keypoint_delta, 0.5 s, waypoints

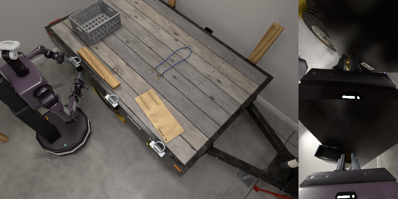R -597 1612 1158, 4 -19 98, 21 96 18, 18. L -718 1610 1298, 92 36 -13, 39 -86 34, 18. Base. Camera 2246, 3 88 48, 100 -4 0

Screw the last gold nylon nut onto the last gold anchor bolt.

R500500500503517504495482498 L508502493493512493508481506
